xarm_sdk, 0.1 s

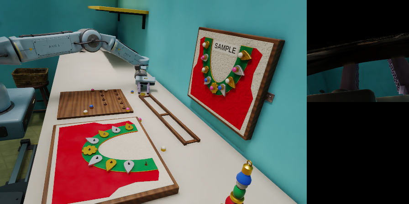R 674 89 16, -25 -79 -57, 96 -29 -1, 33. Base. Camera 370 -805 385, 36 84 -41, 93 -36 8
arm.set_servo_cartesian([673.9, 89.1, 15.9, -179.3, 55.6, 73.5])
arm.set_gripper_position(395)
base.move(0.0, 0.0, 0.0)

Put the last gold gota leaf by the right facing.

arm.set_servo_cartesian([673.9, 89.0, 15.8, -179.3, 55.6, 73.6])
arm.set_gripper_position(242)
base.move(0.1, -0.1, 0.0)
